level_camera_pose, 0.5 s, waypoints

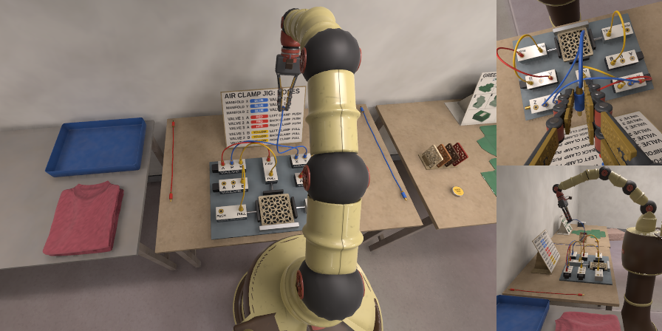R 139 688 678, -4 89 -45, -99 1 10, 14. Base. Camera 1108, 0 86 51, 100 0 0
R535672420496589455401501510014 B500500500

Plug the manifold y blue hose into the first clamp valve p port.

R494688405528578444410501457000
